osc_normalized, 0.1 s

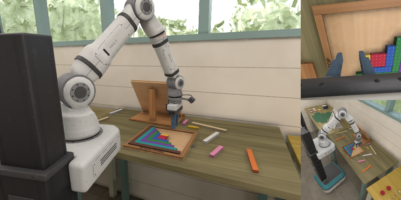R 435 -305 67, 0 0 -100, -98 21 0, 34. Base. Camera -539 -412 440, 94 23 -24, 23 -97 -2

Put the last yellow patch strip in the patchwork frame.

[0.098, -0.099, 0.004, 0.000, 0.000, 0.000, 0.37, 0.000, 0.000, 0.000]
